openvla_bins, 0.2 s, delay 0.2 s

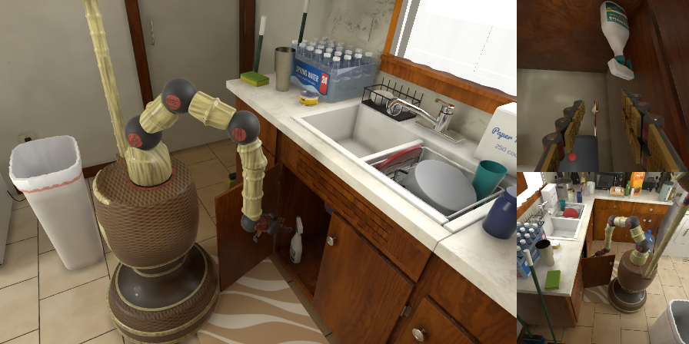R 125 252 1526, 55 20 81, -68 -46 57, 49. Camera 1528, 3 -82 -57

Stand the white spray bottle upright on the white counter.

135 148 161 129 119 120 94
